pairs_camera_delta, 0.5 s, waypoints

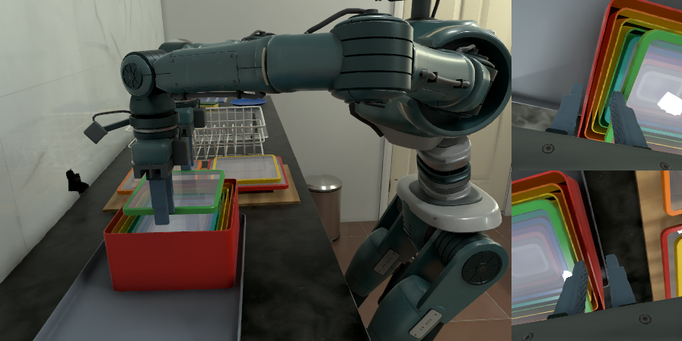R -141 -15 868, 3 94 35, 0 -35 94, 23. L -141 63 651, 3 95 32, 0 -32 95, 32. Base. Camera 415, -3 -94 -33

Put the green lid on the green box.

R: position x=+1 y=+0 z=-4 rotation rx=-1.0 ry=-0.2 rz=+0.0 grip=+1 | L: position x=+0 y=-3 z=+5 rotation rx=+0.8 ry=+0.2 rz=+0.0 grip=+1 | base forward=+1 left=+16 turn_left=+0.1
